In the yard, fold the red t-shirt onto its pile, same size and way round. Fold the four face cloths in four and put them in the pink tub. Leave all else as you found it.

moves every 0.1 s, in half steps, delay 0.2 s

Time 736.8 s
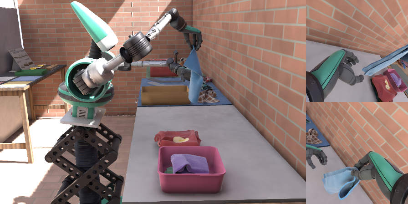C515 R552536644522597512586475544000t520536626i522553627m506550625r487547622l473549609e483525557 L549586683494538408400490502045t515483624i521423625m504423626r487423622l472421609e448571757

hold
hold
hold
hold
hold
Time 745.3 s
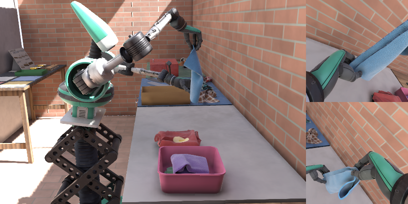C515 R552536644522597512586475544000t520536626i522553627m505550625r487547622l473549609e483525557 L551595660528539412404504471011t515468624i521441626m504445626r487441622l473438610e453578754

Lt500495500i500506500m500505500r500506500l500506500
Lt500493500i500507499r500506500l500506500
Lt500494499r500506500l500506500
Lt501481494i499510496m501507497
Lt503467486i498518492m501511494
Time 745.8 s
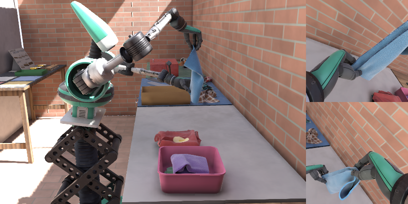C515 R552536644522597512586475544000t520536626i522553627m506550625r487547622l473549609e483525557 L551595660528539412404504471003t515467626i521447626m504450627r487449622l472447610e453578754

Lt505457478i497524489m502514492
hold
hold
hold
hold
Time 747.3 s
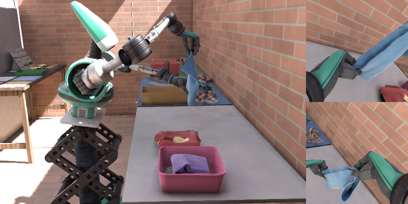C515 R548542642518597514588477541000t520536626i522553627m506550625r487547622l473549609e482527552 L547597666524551417403507476000t515465625i521449626m502451626r487453622l472451610e448572757

R480538490503504507500 L481504529522510500500m503512493
R480540492505504506500 L481504529524510499500t505458478
R480540492505502506500 L481504529525508501500
R480540492505502506500 L481502529523508502500
R479540493503502507500 L480502528522510500500
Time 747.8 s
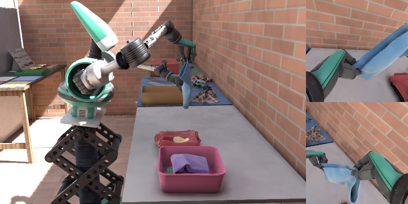C515 R543552640514598518591481538001t520536626i522553626m506550625r487547622l473549609e481530545 L542600675518567428402511486000t516464625i521449626m505451626r487453622l472451610e442568759

R479540493503504507500 L480502528522510500500
R479540493503504507500e495514480 L480502528522510500500
R479542494505502506500e493512481 L481500525522510500500
R480544496505502506500 L481500525524508499500
R480544496505504506500 L480500523523508502500
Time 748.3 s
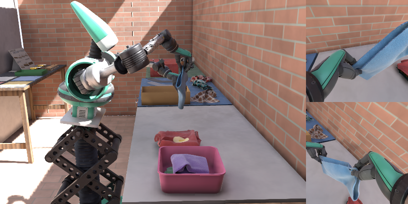C515 R537563638509597521592484535001t520536626i522553626m506550625r487547622l473549609e480535540 L537601683512580442401512497000t516464625i522449626m505451626r487453622l472451610e437565760

R480544496503504507500 L482500522523510502500
R479546499503502507500 L482500522522510500500
R480546501505502506500 L481498520522510500500
R480546501505502506500 L480498519522508500500
R479546502505504506500e498512492 L479498517522508500500
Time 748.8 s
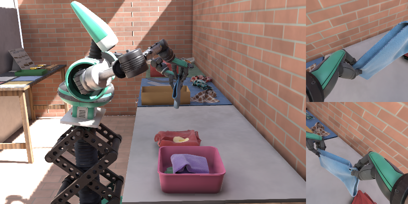C515 R532575637504597525594488532001t519536626i522553626m506550625r487547622l473549609e479539536 L532602690508591459401512507000t516464625i522449626m505451626r487453622l472451610e434564761

R479548502505504506500 L481498516522508500500
R479546503505502506500 L481496516523510502500
R480548505503502507500 L480496514523510502500
R480546505503504507500 L482498513522508500500
R481544507505504506500 L483498511522508500500
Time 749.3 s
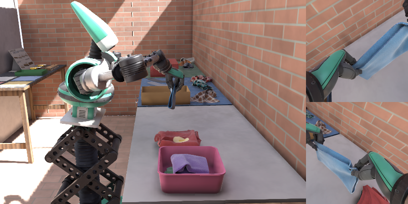C515 R526587638499595530595492529001t519536626i522553626m506550625r487547622l473549609e479544534 L526602695505597477402509517000t516464625i521449626m505451626r487453622l472451610e432563761

R483540506504502505500 L485498510518508500500
R485534505503502505500e504508503 L486496509516506501500
R489524505 L489498505513504500500
R491516504501500502500 L490498503509504500500
R494514501501500502500
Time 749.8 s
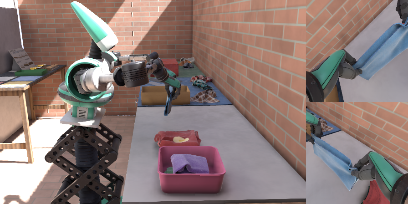C515 R522598640495594533596496526001t519536626i522553626m506550625r487547622l473549609e481549534 L522601698504600495403505524000t517464625i521449626m505451626r487453622l472451610e431562761

hold
hold
hold
R500498500
hold
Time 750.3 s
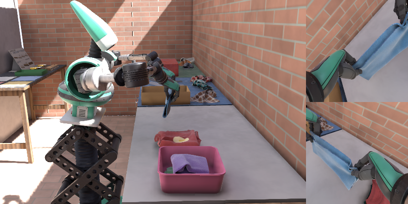C515 R521601641494594534597497526001t519536626i522553626m506550625r487547622l473549609e481550534 L521601699504600499404504526000t517464625i521449626m505451626r487453622l472451610e431562761

hold
hold
R500510500503502501500 L501510502501498502500
R502522499504504505500 L502522504502496504500
R504534500506506508500 L504534505503494505500
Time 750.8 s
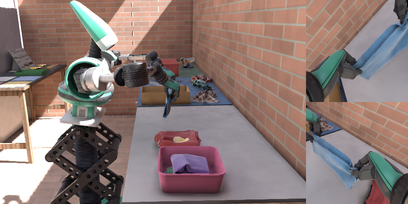C515 R521601641494594534597496526001t519536626i522553626m506550625r487547622l473549609e481549534 L521601699504600499403504526000t517464625i521449626m505451626r487453622l472451610e431562761

R510538502507506510500 L509540505503494507500
R512542503504506509500 L513542505502496508500
R517542503503504510500 L516542506502498508500
R523538507501502511500e513512514 L523538507503498510500
R528536507498500510500e517506521 L529534508503500510500e536510491
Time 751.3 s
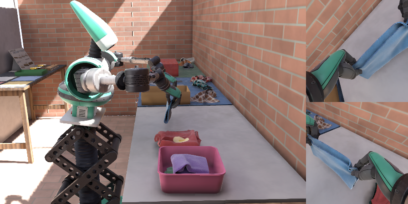C515 R523610641490591539598502521001t519536626i522553626m506550625r487547622l473549609e482555535 L523611700498600500402498521000t517464625i521449626m505451626r487453622l472451610e434563761

R535532508496500511500 L535534508503500512500e542506491
R539530508497500512500 L539528508503500512500
R538532506497500512500 L538532506503500512500
R538532506498500510500 L538532504503500510500
R538532504498500510500 L536532505503500510500
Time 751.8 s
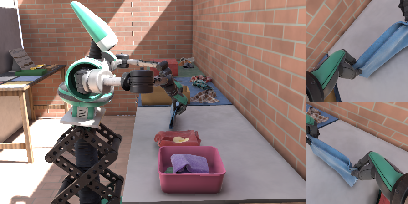C515 R531620643480590538597513520001t519536626i522553626m506550625r487547622l473549609e487558540 L531620702488599503403487521000t517464626i521449626m505451626r487453622l472451610e445566758

R538532504498500510500 L536532505503500510500
R536532505496500511500 L536534505503500510500
R533534504496500511500 L533534504503500510500
R533536504498500510500 L531534505503500510500
R530536503500500509500e512516530 L529536504502500508500
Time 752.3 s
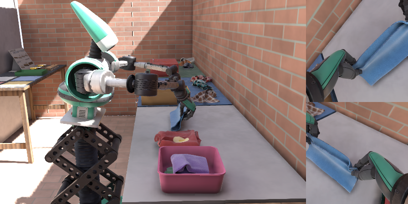C515 R540628645471589536595523520001t519536626i522553626m506550625r487547622l473549609e491562547 L541629703478597505405478521000t517464626i521449626m505451626r487453622l472451610e456569754

R526534503499500507500e509514527 L526534503503500505500
R521530501498500505500 L521530503503500505500
R514524502498500505500 L516522501502500504500
R509520500 L510520502502500504500
R504510500
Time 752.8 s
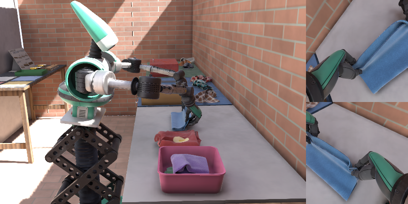C515 R547637645465587535593530520001t519536626i522552626m506550625r487547622l473549609e493567555 L547637704471596506407470520000t517464626i521449626m505451626r487453622l472451610e465572748

hold
hold
L500500500
L500500500
R502498499t501539481i497480491m499493496r500503500l499503501 Lt503464482i498519491m500509494r500497500l500497500
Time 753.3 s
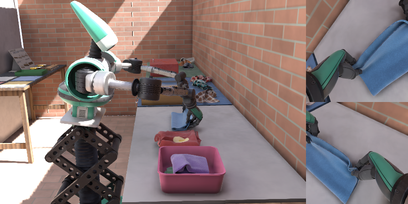C515 R548639646464587535593531520001t519536626i522552626m506550625r487547622l473549609e494569556 L548639704470595507407470520000t517464626i521449626m505451626r487453622l472451610e466573747

R504498498498500496500t498517492i499496497m499504499r500508500l498510501 L501498502499500498500t500484493i499503498m499495499r500492500l498490501
R504496498t496494498i499512500m499515500r499519502l499520501 L503498501498500496500t499506499i500486500m498486500r499483500l499477501
R502496499498500496500t496486499i499517500m500518501r500519500l500517500 L503498501498500496500t498514500i500483500m498484500r500482500l500483500
R502496499497500495500t497484499i499518499m500516500 L503498501500500496500t498517500i500481499m499485499r501488500l501490499
R503498501497498495500t499490500i500510499m500508500r501507499l501507499 L503496501500500496500t499511500i500490499m500489499r501491500l502495498
R503498501498498496500t500498500i500502499m500502500 L503496501498500496500t500503500i500498500m500495500l501496499
